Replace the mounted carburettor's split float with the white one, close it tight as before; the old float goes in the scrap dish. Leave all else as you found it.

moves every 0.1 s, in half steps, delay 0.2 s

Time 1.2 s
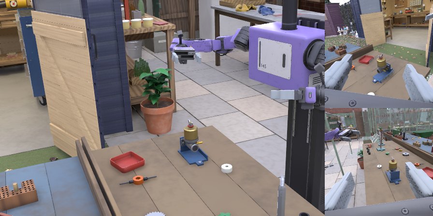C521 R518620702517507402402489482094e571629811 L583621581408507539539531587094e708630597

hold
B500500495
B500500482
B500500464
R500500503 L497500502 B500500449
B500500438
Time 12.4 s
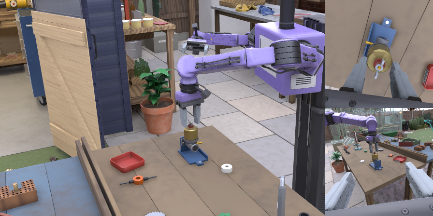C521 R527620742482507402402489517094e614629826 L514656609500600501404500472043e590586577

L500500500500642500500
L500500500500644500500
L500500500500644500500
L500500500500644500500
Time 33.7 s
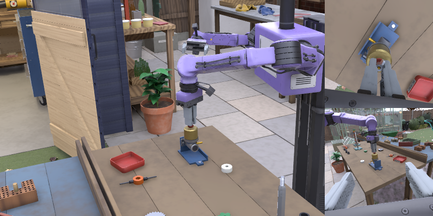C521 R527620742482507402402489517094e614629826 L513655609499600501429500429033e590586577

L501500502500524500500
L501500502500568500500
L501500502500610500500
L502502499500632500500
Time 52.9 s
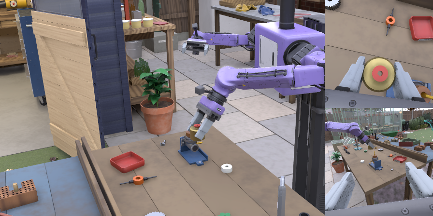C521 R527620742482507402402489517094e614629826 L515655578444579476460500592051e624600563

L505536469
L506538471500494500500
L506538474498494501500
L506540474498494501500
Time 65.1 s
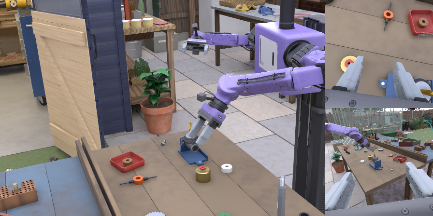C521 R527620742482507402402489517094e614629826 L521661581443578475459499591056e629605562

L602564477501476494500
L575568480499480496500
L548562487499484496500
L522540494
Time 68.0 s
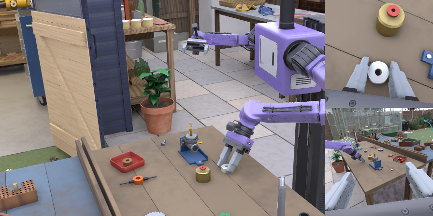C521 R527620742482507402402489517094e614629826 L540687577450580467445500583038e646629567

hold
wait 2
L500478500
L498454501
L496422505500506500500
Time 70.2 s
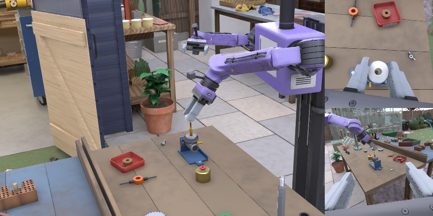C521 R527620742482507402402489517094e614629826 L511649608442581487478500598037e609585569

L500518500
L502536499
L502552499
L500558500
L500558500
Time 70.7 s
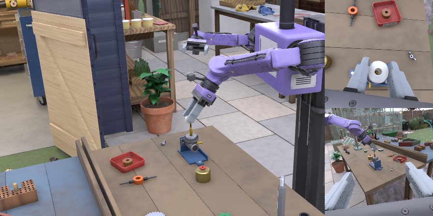C521 R527620742482507402402489517094e614629826 L511652608442581487478500598037e608586568

L500556500
L502544499
L502532499
L502518499
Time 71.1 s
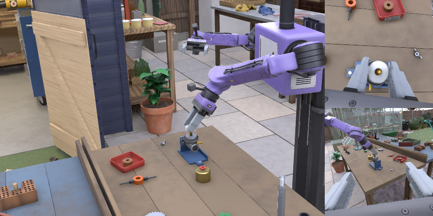C521 R527620742482507402402489517094e614629826 L511662608442581487478500598037e605588569

hold
hold
hold
L500502500500500500515
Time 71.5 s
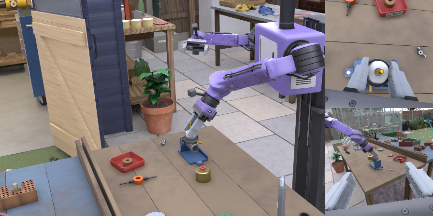C521 R527620742482507402402489517094e614629826 L511665608442580487478500598037e605589569

hold
hold
hold
hold
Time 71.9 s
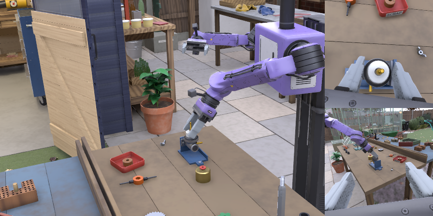C521 R527620742482507402402489517094e614629826 L511665608442580487478500598052e605589569

hold
L500470500
L500440497
L502410486500492500500
L505402466500486500520
L511430433500480500500
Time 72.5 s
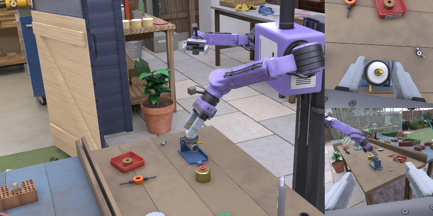C521 R527620742482507402402489517094e614629826 L511659608442580487478500598052e608587568

L515472402498478501500
L517518384498476501500
L517546381498476501500
L516564387498476501500
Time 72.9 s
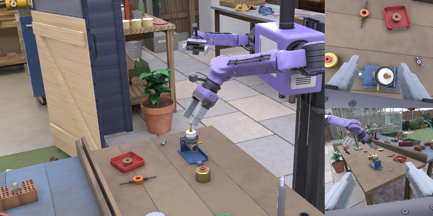C521 R527620742482507402402489517094e614629826 L513649597443580480467500595072e616590565

L517574391498478501500
L516578397498478501500
L515576405498480501500
L512564422498482501500
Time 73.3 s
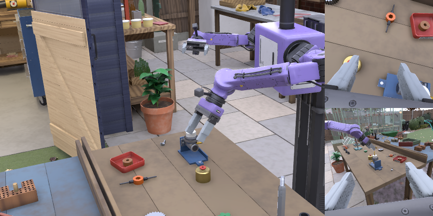C521 R527620742482507402402489517094e614629826 L515660578446580473455500589072e622598563

L510548443498486501500
L507528465
hold
hold
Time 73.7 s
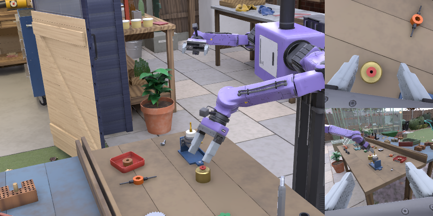C521 R527620742482507402402489517094e614629826 L517670565448579467447500585072e623601562

hold
hold
L500520500500500500494
L498540501
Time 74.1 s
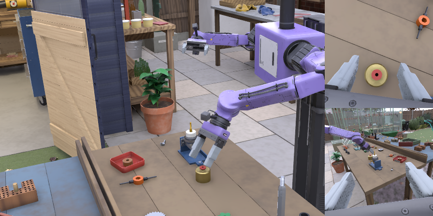C521 R527620742482507402402489517094e614629826 L518671564449579466446501584072e623602562

L498562501
L500570503
L501564502503500500500
L501550502
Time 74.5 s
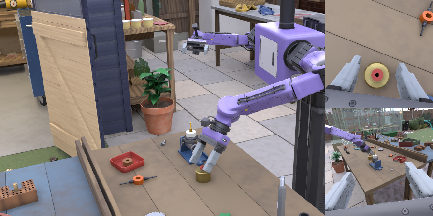C521 R527620742482507402402489517094e614629826 L517679564449579466446501584066e619601563

L500530500
L500514500500500500500
hold
L500500500500500500460
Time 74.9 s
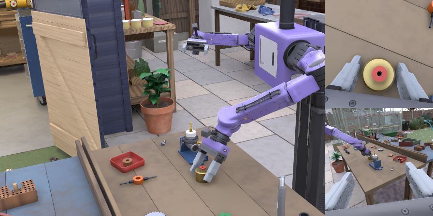C521 R527620742482507402402489517094e614629826 L517686564449579467446500584066e616601563

L500500500500500500460
L500500500500500500460
L500500500500500500490
L500500500500500500490
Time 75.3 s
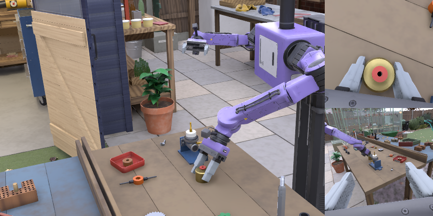C521 R527620742482507402402489517094e614629826 L517686564449579467446500584051e616601563

L500500500500500500490
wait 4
L500484500
L500470500
L501458502500502500500
L501454502500504500500
L500454503500506500500
L499454506500508500500
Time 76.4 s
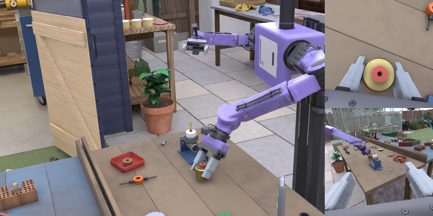C521 R527620742482507402402489517094e614629826 L517681564448579467446500584051e620601563

L498454507500508500500
L497454510500508500500
L498456511500506500500
L497456512500506500500
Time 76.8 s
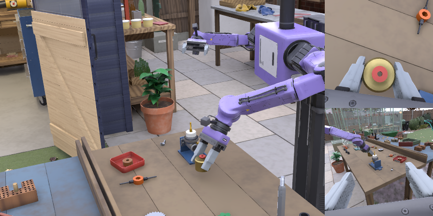C521 R527620742482507402402489517094e614629826 L517674565447579470450500587051e624602562

L496458515500506500500
L496458518500508500500
L496460522500508500500
L498460524500508500500
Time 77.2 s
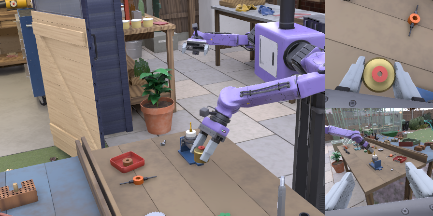C521 R527620742482507402402489517094e614629826 L517666567446579472453500588051e626602562

L494460526500508500500
L495462531500508500500
L493464535500508500500
L494466539500508500500
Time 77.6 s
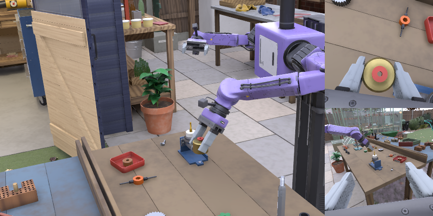C521 R527620742482507402402489517094e614629826 L516660571445579474457500591051e626602562

L493468545500508500500
L492470550500508500500
L491472556500510500500
L489474563500512500500
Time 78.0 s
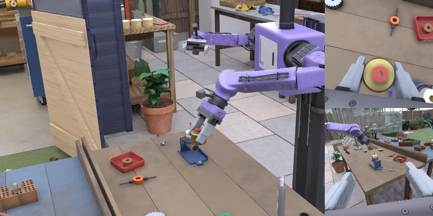C521 R527620742482507402402489517094e614629826 L515654578444579477462500592051e624598563

L489478573500512500500
L487480581500514500500
L485486592500514500500
L483490599500516500500
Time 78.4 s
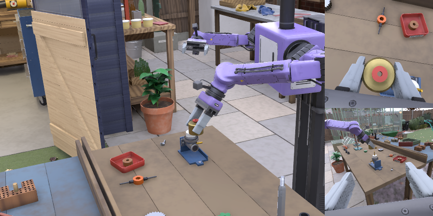C521 R527620742482507402402489517094e614629826 L513650588442579480468500595051e619592564

L485496592501514502500
L488500575503512500500
L493500547503508500500
L496500522
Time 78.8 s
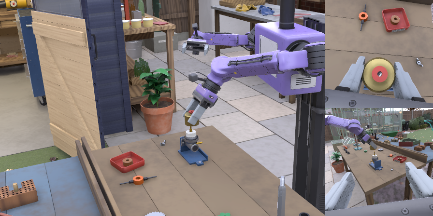C521 R527620742482507402402489517094e614629826 L511648604441579485475500597051e611585568

L500500507500502500500
hold
L500500500
hold
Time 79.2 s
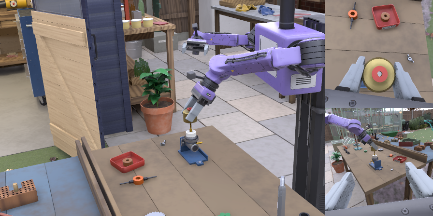C521 R527620742482507402402489517094e614629826 L510648608440579487478499598051e609584569

L499506498
L500520500
L500534500
L500544500
L500544500
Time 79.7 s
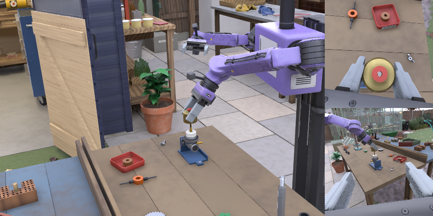C521 R527620742482507402402489517094e614629826 L510650608440579487478500598051e608585569

L502544499
L502538499
L500532500
L500528500
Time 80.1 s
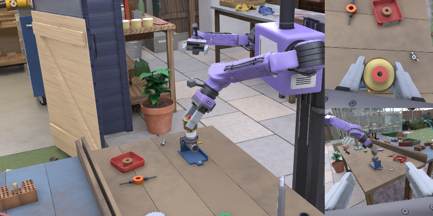C521 R527620742482507402402489517094e614629826 L510658608440579487478500598051e606587569

L500524500
L500524500
L500524500
L500520500
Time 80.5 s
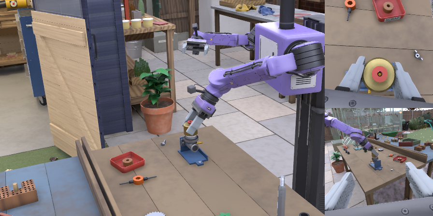C521 R527620742482507402402489517094e614629826 L510663608440579487478500598051e605588569

hold
hold
hold
L500502500500500500517
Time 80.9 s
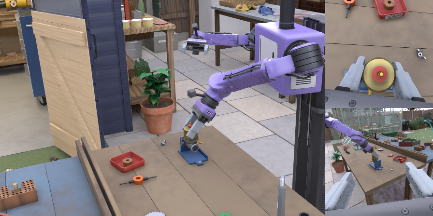C521 R527620742482507402402489517094e614629826 L510665608440579487478500598051e604589569

hold
hold
hold
hold
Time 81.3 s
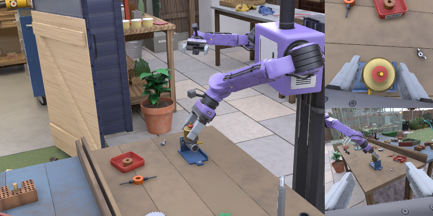C521 R527620742482507402402489517094e614629826 L510666608440579487478500598068e604589569

hold
L500472500
L500446500
L500424500
L500422503500498497500
L486430515505492489500
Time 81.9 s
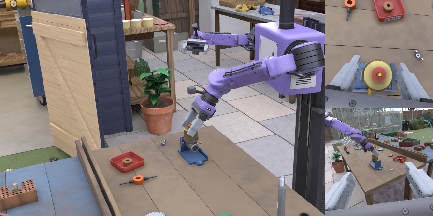C521 R527620742482507402402489517094e614629826 L510659608440579487478500598068e606587569

L469448532509484479500
L450478551513480473500
L441508565515476469500
L439532569516476468500
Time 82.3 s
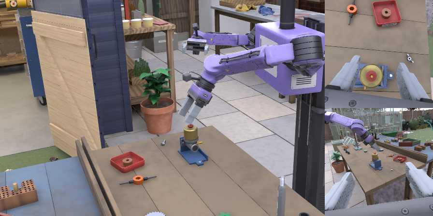C521 R527620742482507402402489517094e614629826 L506649612449585486471498596068e600580574

L442546570518476467468
L444556566518476467500
L447562563516474468500
L449570559516476468500
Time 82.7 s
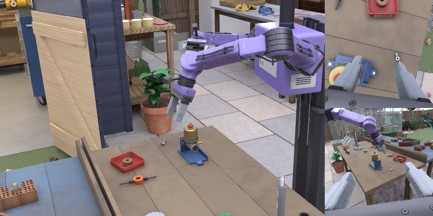C521 R527620742482507402402489517094e614629826 L496656623468594489457496590035e581580587

L454576556516476468500
L464580549515476469500
L471580538514478472500
L483570525512482476500
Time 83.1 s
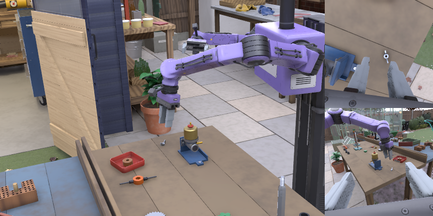C521 R527620742482507402402489517094e614629826 L488668633488599494444498583036e567589601

L491556514510486483500
L498534507
hold
L500504500500498500500
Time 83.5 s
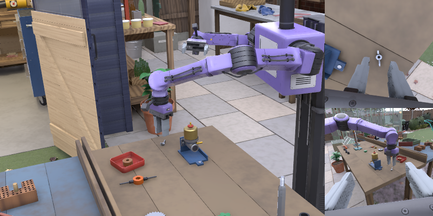C521 R527620742482507402402489517094e614629826 L486678637500600500436500577036e561598608

hold
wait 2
L502524499500500500494
L502546499
L502558499500502500500
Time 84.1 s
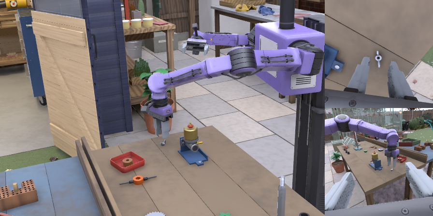C521 R527620742482507402402489517094e614629826 L486679637500600500436500577036e560599609

L499552498
L500536500
hold
hold
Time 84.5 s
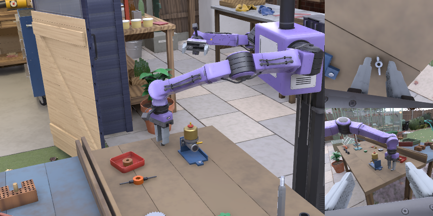C521 R527620742482507402402489517094e614629826 L486688636500600500436500577030e560604610

L500500500500500500470
hold
hold
hold
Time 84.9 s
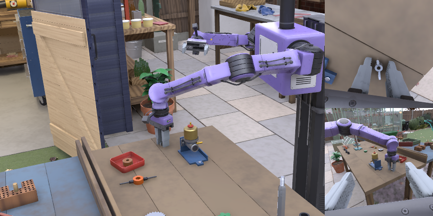C521 R527620742482507402402489517094e614629826 L486689636500600500436500577012e559605610

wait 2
L500478500
L502454499500498500500
L502426496500484500500
L506410495500470500500
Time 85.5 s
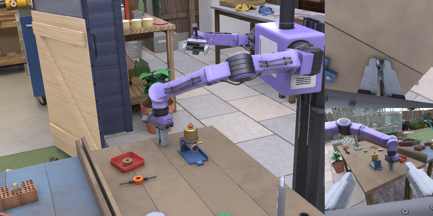C521 R527620742482507402402489517094e614629826 L486686636500600500436500577012e560603609

L512400489500458500500
L519398481502452499500
L530402470502450499500
L541408461502450499500
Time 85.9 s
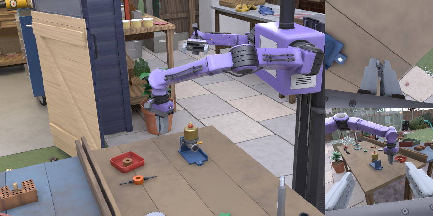C521 R527620742482507402402489517094e614629826 L487671635500600500422500563012e563594605

L554420448499450498500
L562434440499450498500
L569450432499450498500
L573464427500450497500
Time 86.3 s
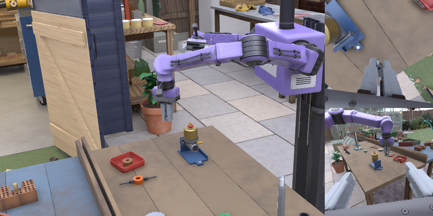C521 R527620742482507402402489517094e614629826 L495656627500600500407500537012e571584596

L576478425500450497500
L575490426502452499500
L563496437500460500500
L549500452499470498500
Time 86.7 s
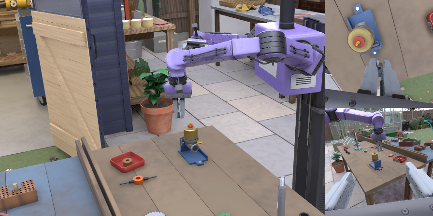C521 R527620742482507402402489517094e614629826 L507651615500600501400500509012e584581584

L529502472499482498500
hold
L505502496
hold
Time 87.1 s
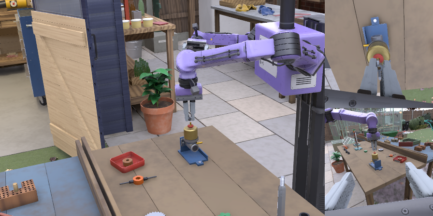C521 R527620742482507402402489517094e614629826 L513651609500600500400500496012e590581579

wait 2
L500508500
L500516500
L500524500
L500524500
